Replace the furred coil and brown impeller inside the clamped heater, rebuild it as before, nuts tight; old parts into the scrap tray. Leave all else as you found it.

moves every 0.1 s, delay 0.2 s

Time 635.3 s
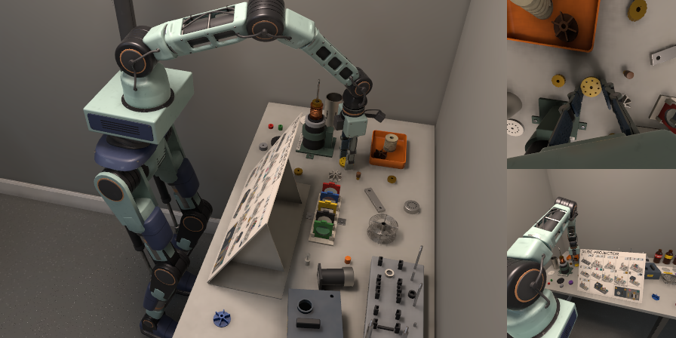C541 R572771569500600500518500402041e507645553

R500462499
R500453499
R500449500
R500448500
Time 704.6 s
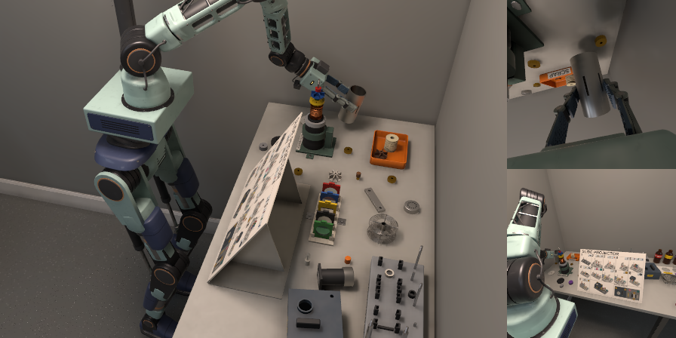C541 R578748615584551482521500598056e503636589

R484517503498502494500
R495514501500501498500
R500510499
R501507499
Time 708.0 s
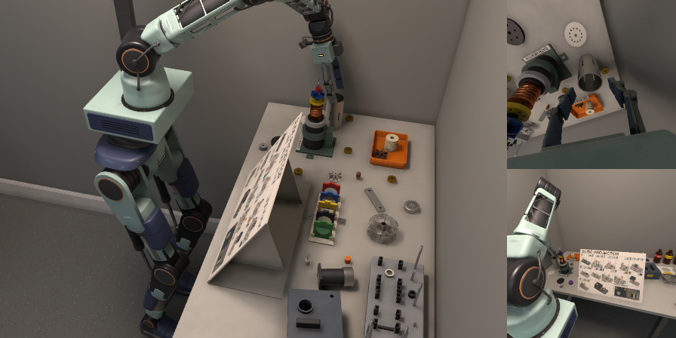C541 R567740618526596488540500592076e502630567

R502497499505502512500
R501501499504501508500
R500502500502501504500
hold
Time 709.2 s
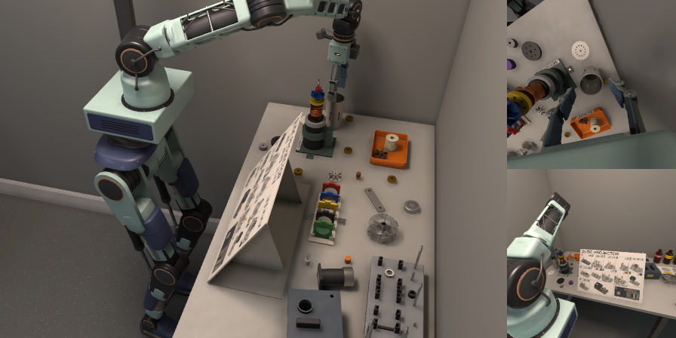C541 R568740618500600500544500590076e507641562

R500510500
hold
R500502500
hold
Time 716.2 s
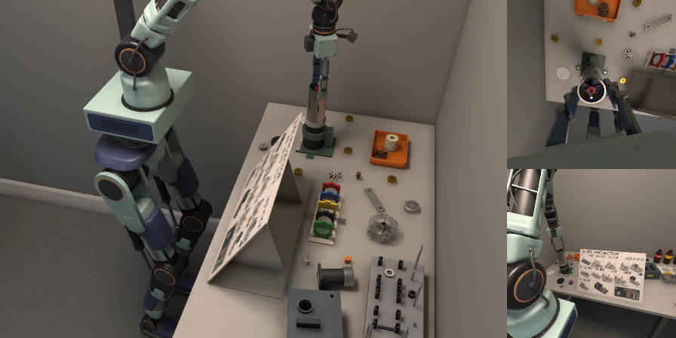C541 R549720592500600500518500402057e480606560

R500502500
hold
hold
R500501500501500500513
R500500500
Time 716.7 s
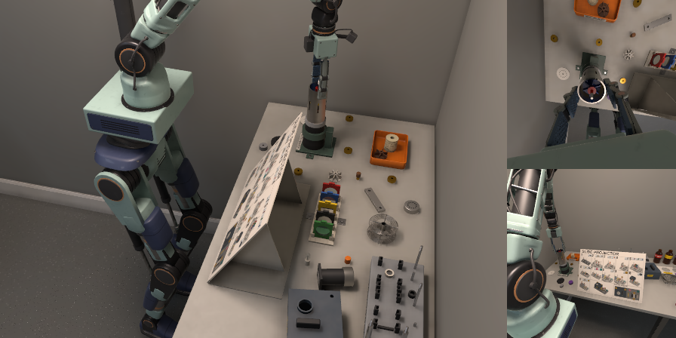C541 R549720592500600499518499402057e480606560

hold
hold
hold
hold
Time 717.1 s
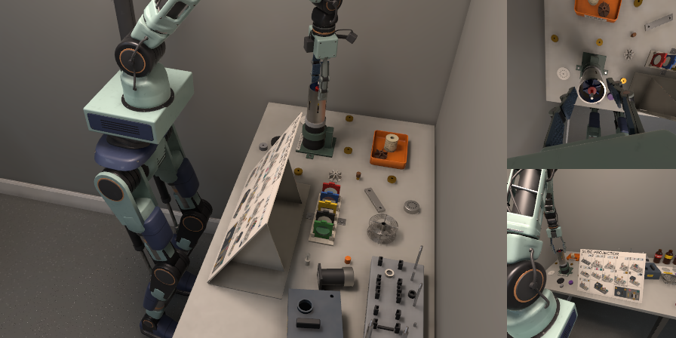C541 R549720592500600500518500402070e480606560

hold
R500492500500501500500
R500482500500502500500
R500469501500504500500
R499463505500506500503
R499471519500507500500
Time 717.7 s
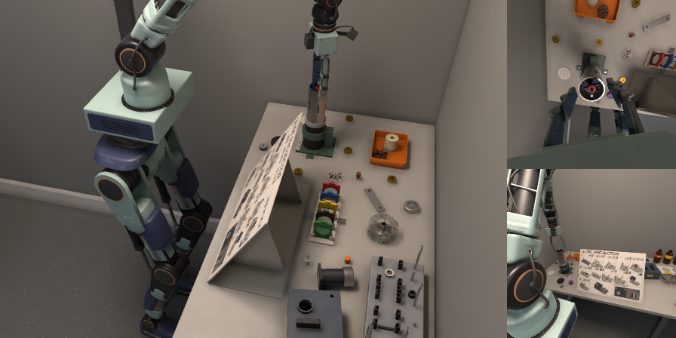C541 R549716592500600500517500401070e478605560

R499485534500507501500
R498498547500508501500
R498507553500509501500
R498519548500510500500e518513521
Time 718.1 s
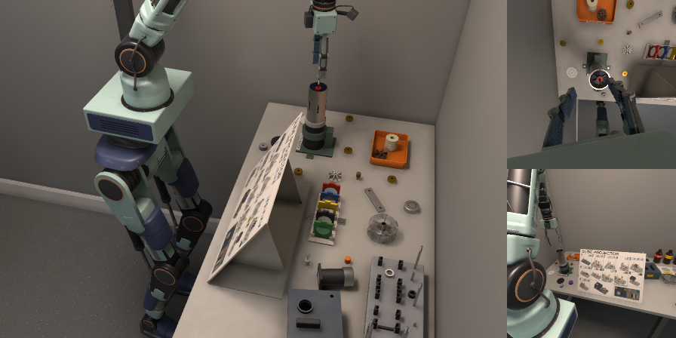C541 R548704600500600500507500400073e475602564

R498532541500511500500
R499544527500510500500
R500552514501509499500
R499556505501509499500
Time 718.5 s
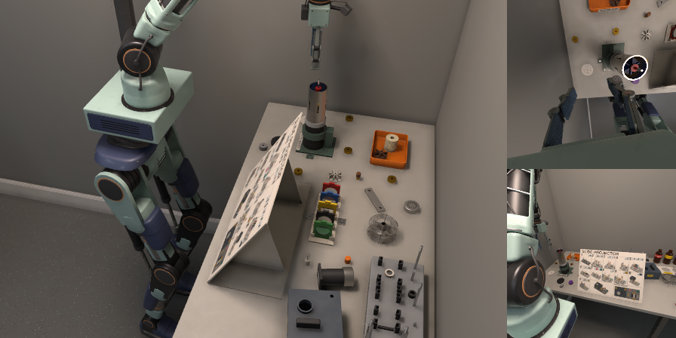C541 R547712621499600499491499400073e483607574

R499555500501508500500
R500556500501506500500
R500555500500503499500
R499553500500501499500e519527507
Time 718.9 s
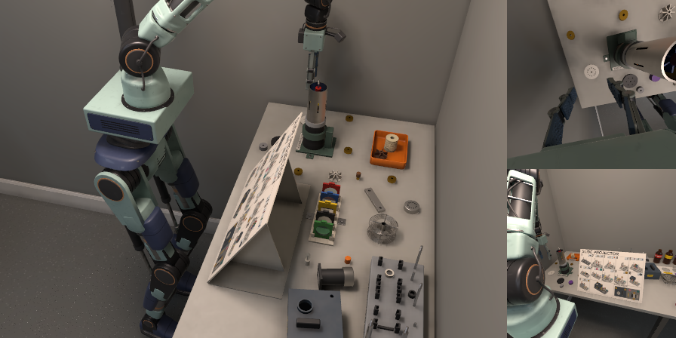C541 R547736624499600500478500402073e491616580

R499548500
R501533499
R500519500
R500510500
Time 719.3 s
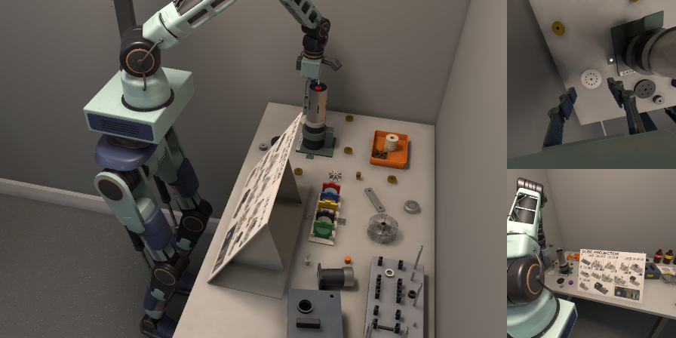C541 R547759624500600500475500403073e500628584

R500504500
hold
hold
R500504500
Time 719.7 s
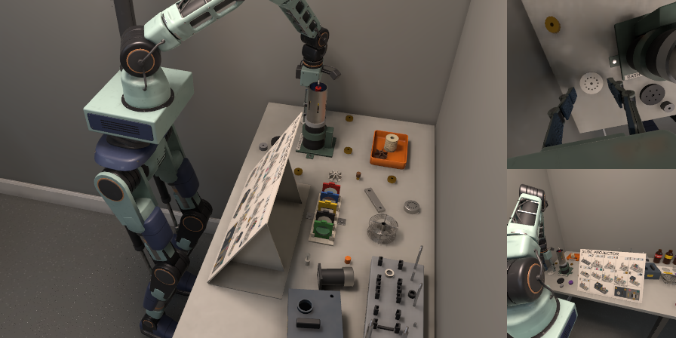C541 R547765624500600500475500403073e501632585

R500509500
R500511500
R500510500
R499509500
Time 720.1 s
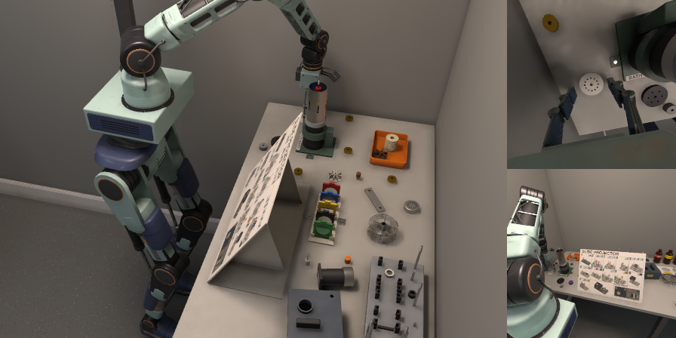C541 R547767624500600500475500403073e502633585

R500506500
R500503500
hold
R500500500
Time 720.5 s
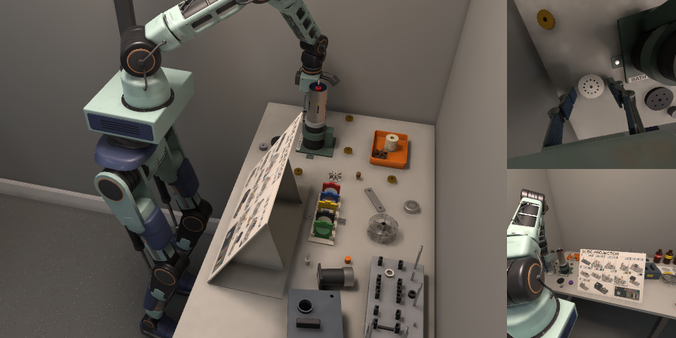C541 R547771624500600500475500403073e503635586

R501500500500500500460
R500500500500500500460
R500500500500500500460
R500500500500500500460
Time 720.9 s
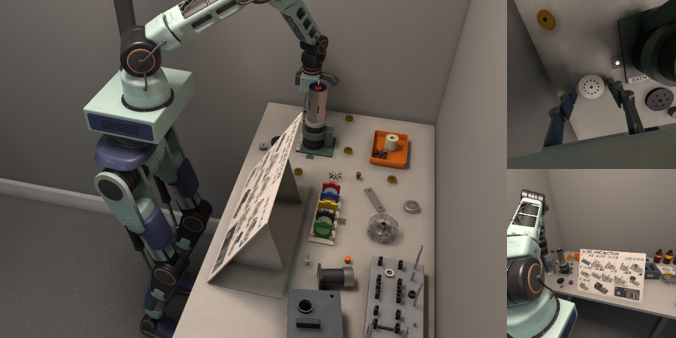C541 R547771624500600500475500403066e503636586

R500500500500500500490
R500500500500500500490
R500500500500500500490
hold
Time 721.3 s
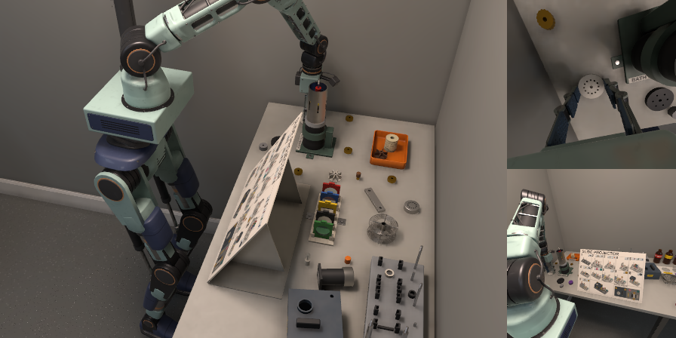C541 R547771624500600500475500403056e503635586

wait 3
R500494500
R500486500
R500473500
R500462500
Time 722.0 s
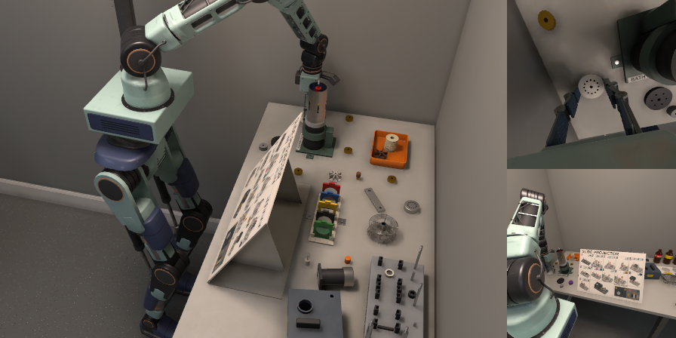C541 R547769624500600500475500403056e503635586

R500454500
R500451500
R500449500500499501500e484476488
R500449500500497501500e484478488
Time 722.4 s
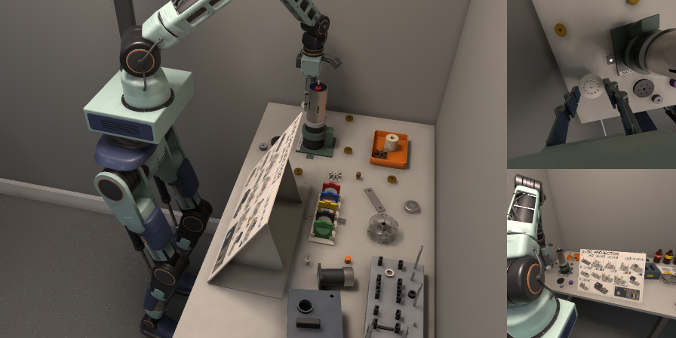C541 R547752624501600500475500403056e497625583

R501449500500494500500e483479490
R500450500500492500500
R501450498499492501500
R500450496499492501500
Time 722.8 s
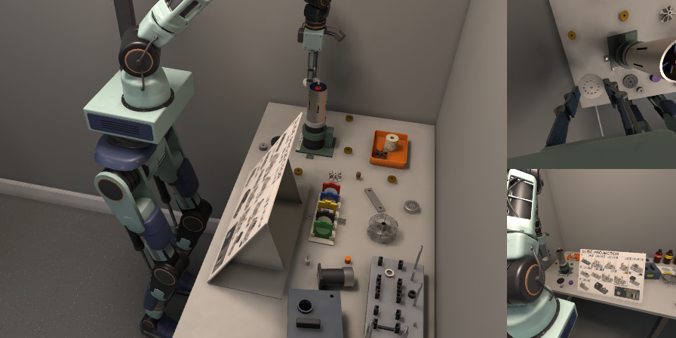C541 R547729624501600500482501402056e490614578

R501453487500490500500
R501459476500489500500
R502471464500490501500
R502483455500490501500
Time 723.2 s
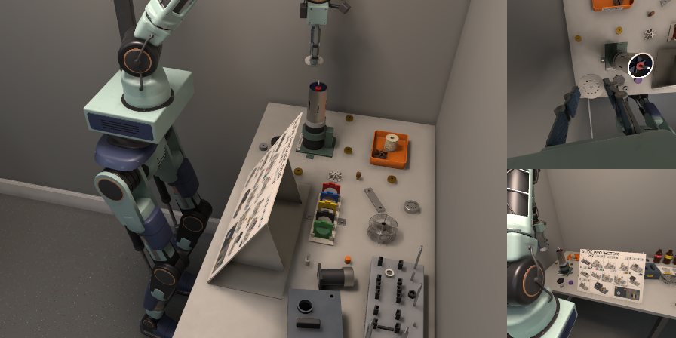C541 R547708620501600500496500400056e481606574

R502493452500491500500
R501499454499493500500
R501505464499494500500
R501509476499495500500
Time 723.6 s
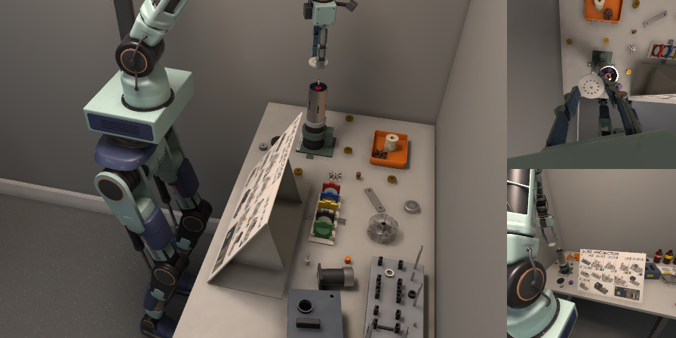C541 R548701601500600501510501401056e475601565

R501511488499496500500e503503492
R500512496500497500500
R500507500500499500500
R500502500
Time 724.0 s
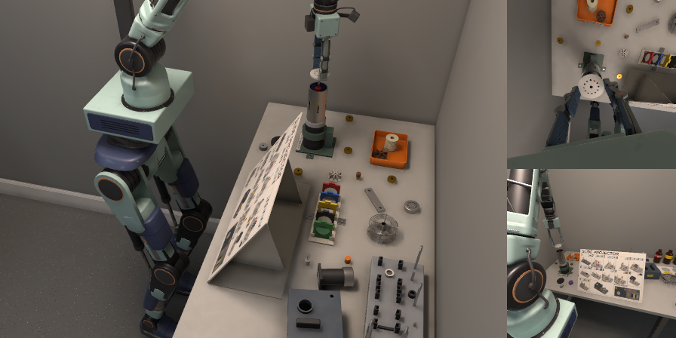C541 R548705592500600500518500402055e474601560

hold
hold
R499502500
R499504500
R499505500
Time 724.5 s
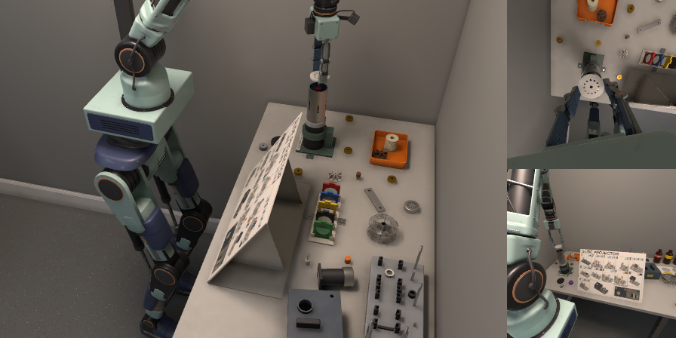C541 R548706592500600500518500402055e474602560

R500505500
R500505500
R500505500
hold
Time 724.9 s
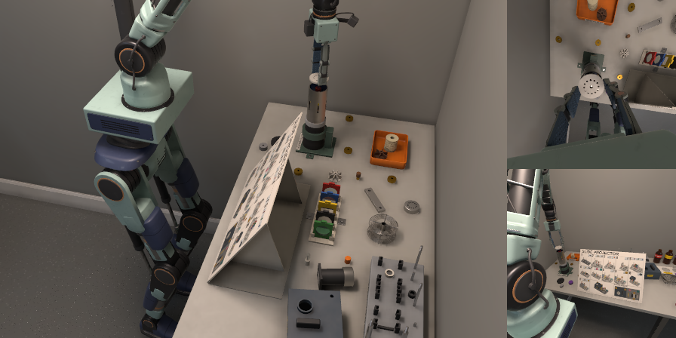C541 R548708592500600500518500402055e475602560

hold
hold
R500502500
R500504500
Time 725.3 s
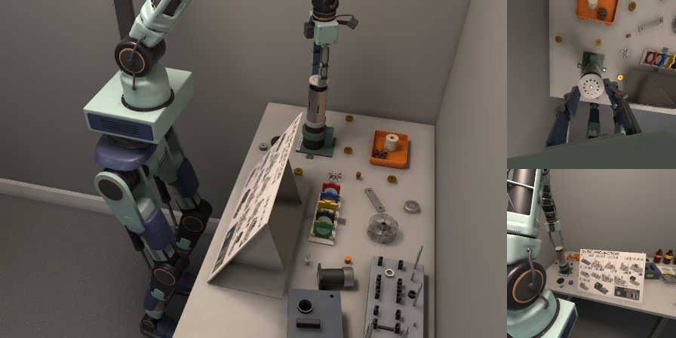C541 R548709592500600500518500402055e475602560

R500505500
R500505500
R500504500
R500504500
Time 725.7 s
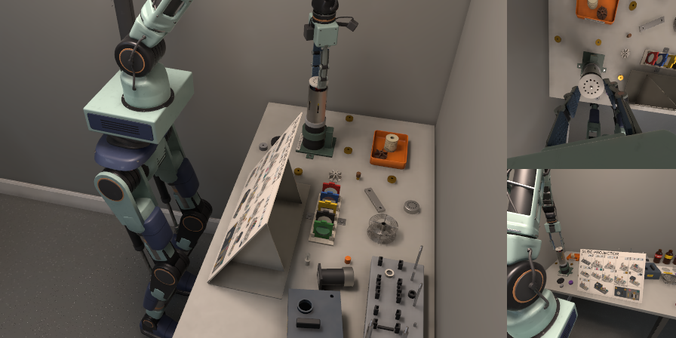C541 R548711592500600500518500402055e476603560

hold
hold
hold
R500502500
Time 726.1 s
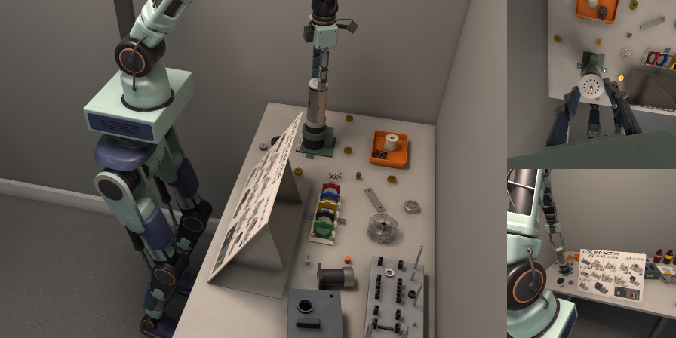C541 R548712592500600500518500402055e477603560

R500505500
R500506500
R500504500
R500503500
R500503500
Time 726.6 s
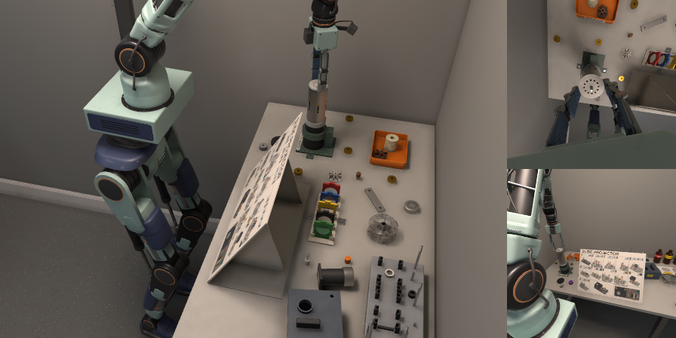C541 R548714592500600500518500402055e477604560

hold
hold
R500501500500500500514
R500500500
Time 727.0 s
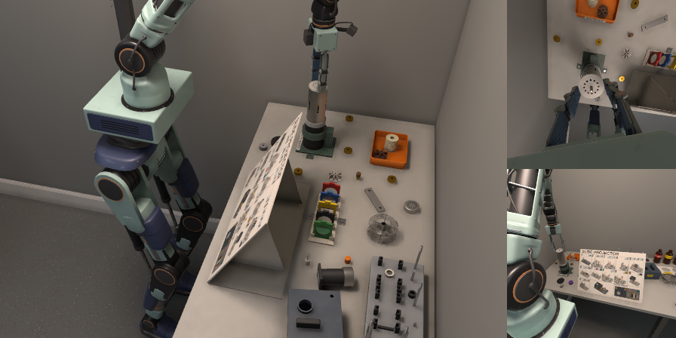C541 R548714592500600500518500402055e478604560

hold
hold
hold
hold
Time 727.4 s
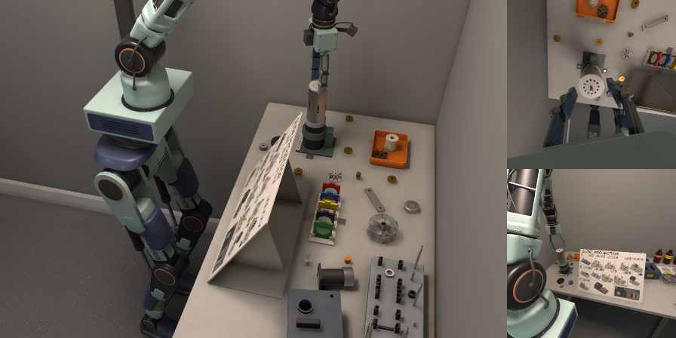C541 R548715592500600500518500402070e477604559

hold
R500492500
R499483500500500500503
R492476500
R483476501
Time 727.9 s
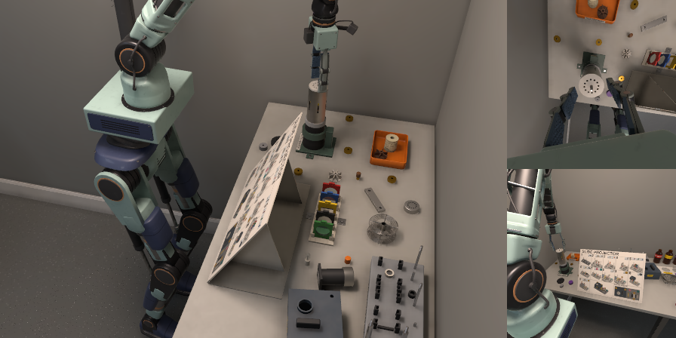C541 R548712592500600500518500402070e477604560

R467485503
R455500504
R453517504
R459530504
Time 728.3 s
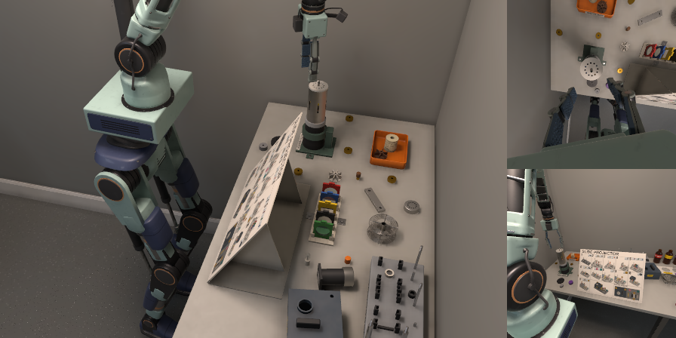C541 R537705593500600500518500402073e467597561

R472542503
R485549501
R494555501
R498556501e539522498
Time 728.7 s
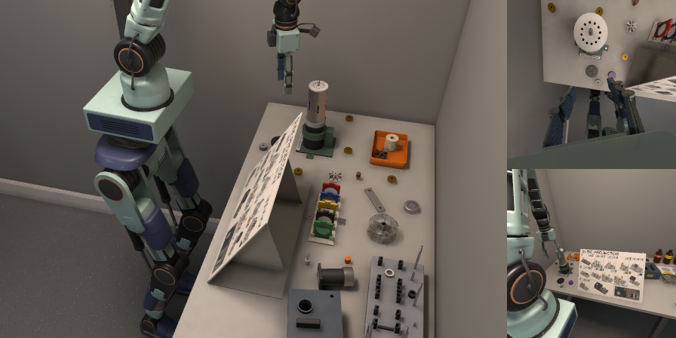C541 R522719594500600500518500402073e460594563

R500554501e539524501
R500555500
R500553500
R499547500
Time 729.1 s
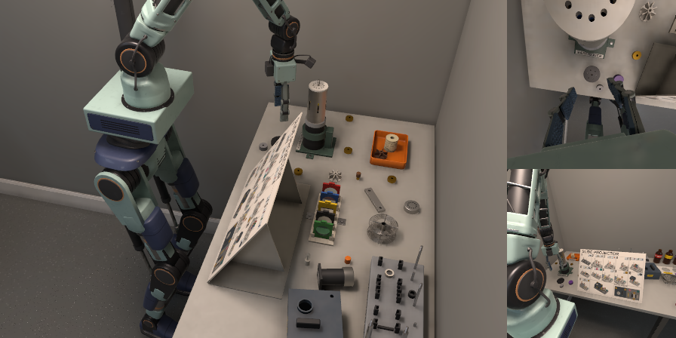C541 R521744594500600500518500402073e476603563

R499534500
R500519500
R501509499
R501503500
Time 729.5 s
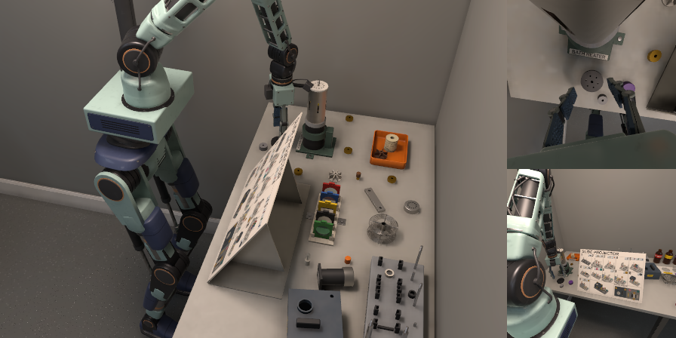C541 R521762594500600500518500402073e490614568

R500501500
hold
hold
R500505499
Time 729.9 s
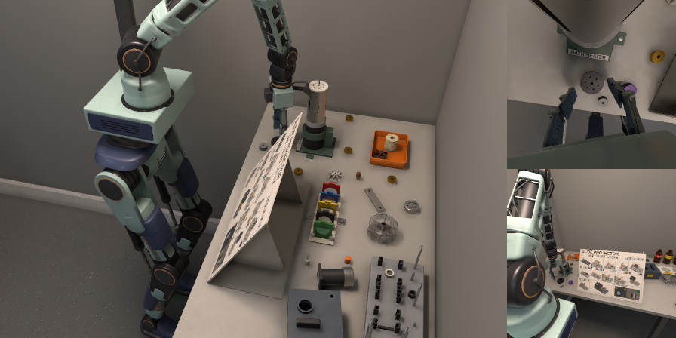C541 R521764594500600500518500402073e491615570

R500510499
R500512500
R500512501
R499511500
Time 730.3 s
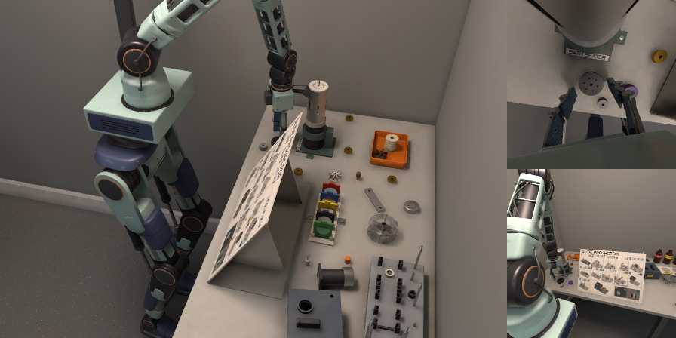C541 R521767594500600500518500402073e492617570

R500508500
hold
R500501500
R499500500500500500460
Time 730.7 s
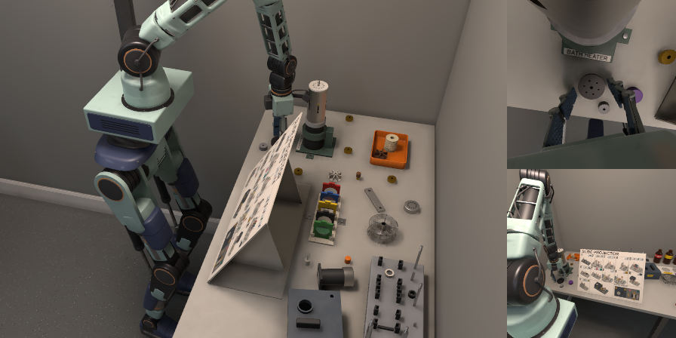C541 R521771594500600500518500402073e495620573

R499500500500500500460
R500500500500500500460
R500500500500500500460
R500500500500500500490
R500500500500500500490
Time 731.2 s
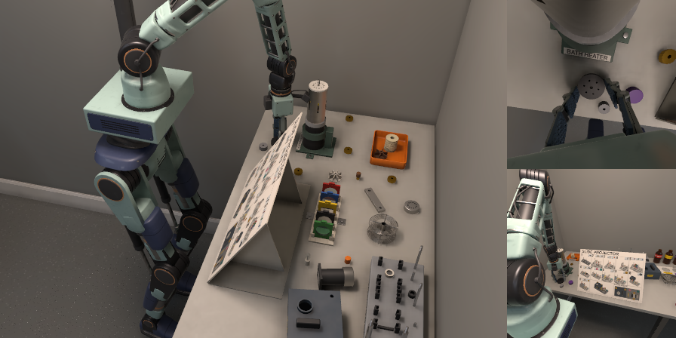C541 R521771594500600500518500402058e495620573

R500500500500500500490
hold
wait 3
R500494500
R500485500
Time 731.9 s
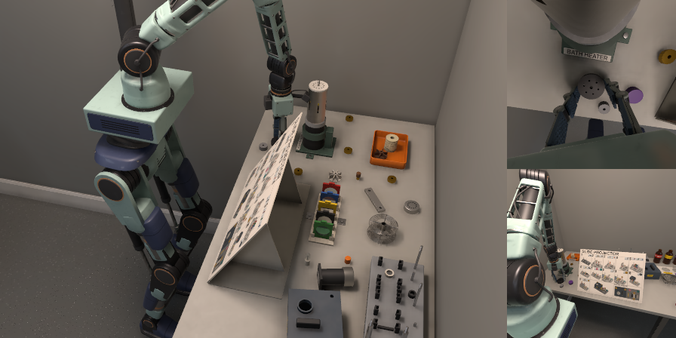C541 R521771594500600500518500402058e495620573

R500471500
R501458500
R501450499
R500447500
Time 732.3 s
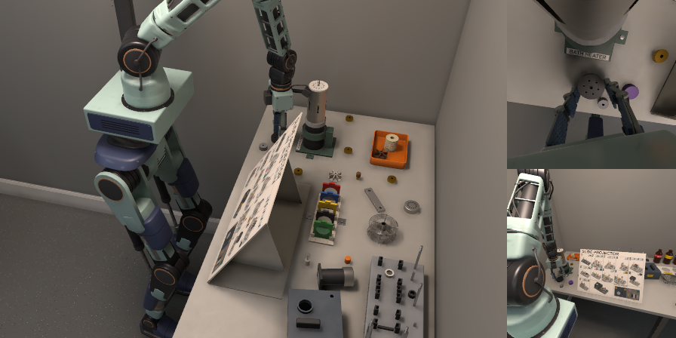C541 R521762594501600500518500402058e488612568

R500445500e465474484
R500445500e464477488
R501446500
R501445500
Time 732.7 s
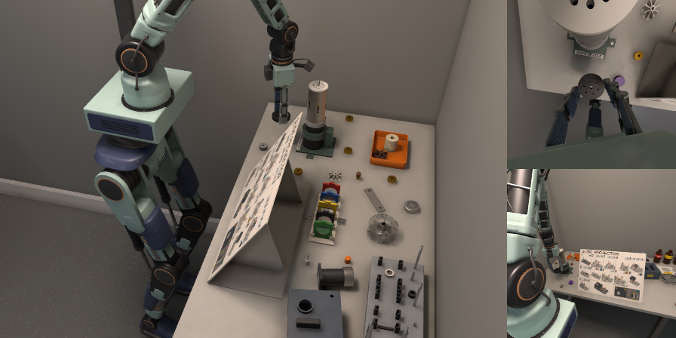C541 R521741594501600500518500402058e476602563

R504447500
R510448500
R522455498
R535463497
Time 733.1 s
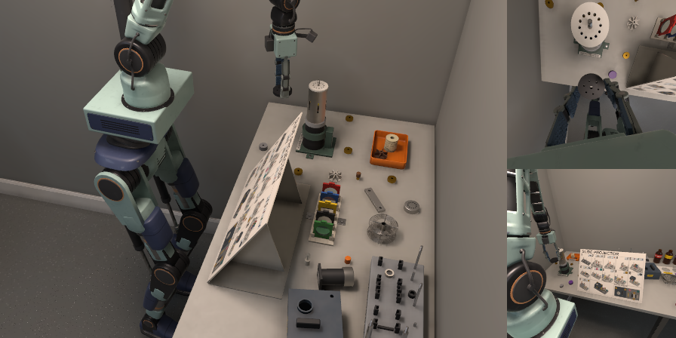C541 R521717594501600500518500402058e459593562

R545479496
R550491497
R542502497
R528508498
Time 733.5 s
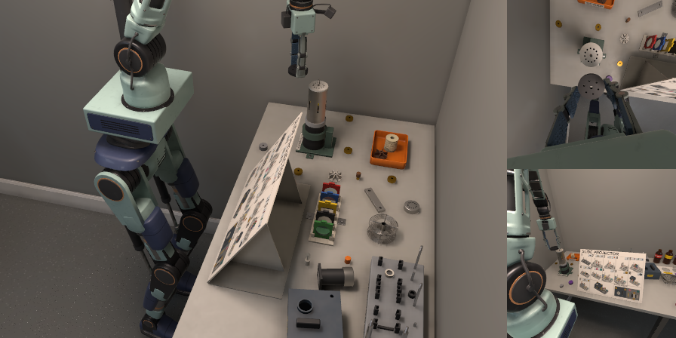C541 R537701593499600500518500402058e466597561

R515511499
R506512500
R502507500
hold
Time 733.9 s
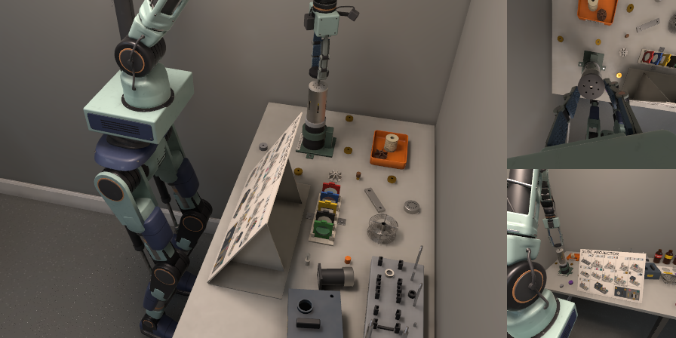C541 R548704592499600500518500402058e474601560

R500500500
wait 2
R499502499
R498504499
R499505499
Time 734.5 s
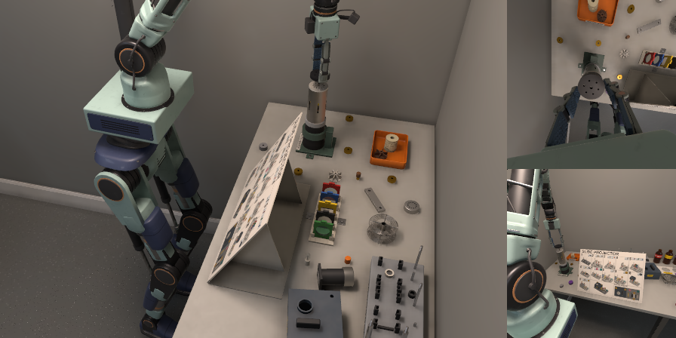C541 R548706592500600500518500402058e474602560

R500505500
R500505500
R500505500
hold
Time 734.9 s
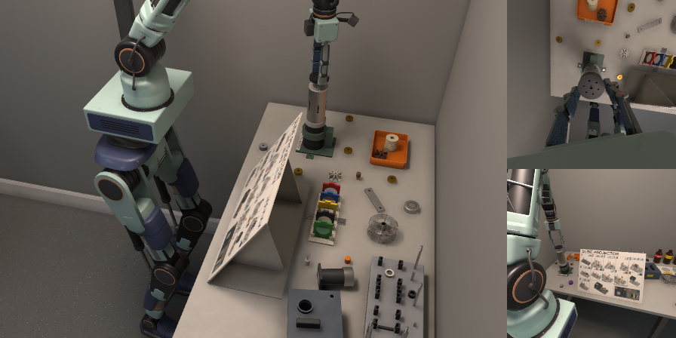C541 R548708592500600500518500402058e475602560

hold
hold
R500502500
R500504501
